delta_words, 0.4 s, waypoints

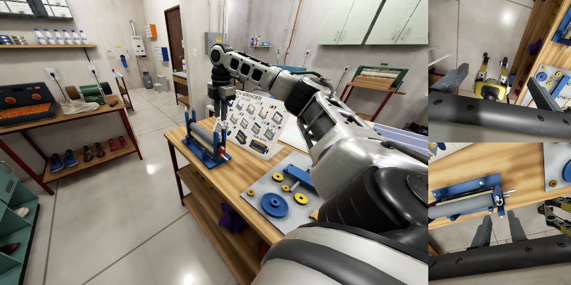R 25 235 535, 1 100 0, 59 0 -81, 30. L -245 -38 180, 0 100 0, 77 0 64, 110. Base. Head -40 34. Camera 493, 0 56 83, 100 0 0

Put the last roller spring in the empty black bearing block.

R right 0 L right 0 B484500500
